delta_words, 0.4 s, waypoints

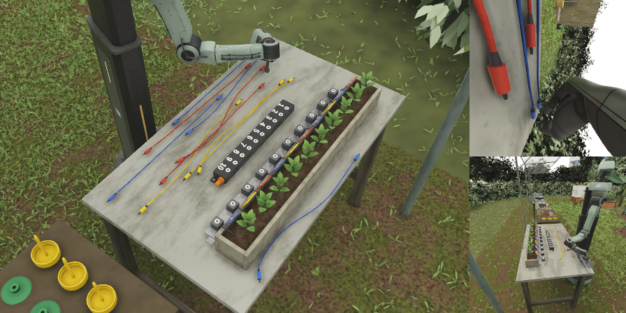R 161 1428 1858, 49 50 71, -81 -3 58, 7, tips 20 37 149, 21 75 150, 8 52 90, -14 48 79. Base. Camera 2270, 0 77 63, 100 0 0

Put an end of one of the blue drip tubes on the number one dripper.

R down 30 near 1 cw 1 open 1t500501500i500499500m500500500r500500500 B500500500
